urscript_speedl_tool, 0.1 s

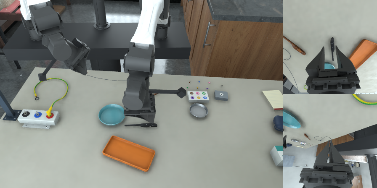R -223 552 655, 55 79 29, -51 4 86, 3. L 39 605 481, -1 100 0, 3 0 -100, 36. Camera 649, 0 72 70, 100 0 0

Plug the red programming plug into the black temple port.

speedl(in_tool([0.000, 0.000, 0.000, 0.00, 0.00, 0.00]), a=5) # right
rq_move(255) # right
speedl(in_tool([-0.062, 0.032, 0.041, -0.04, -0.01, -0.08]), a=5) # left
rq_move(132) # left
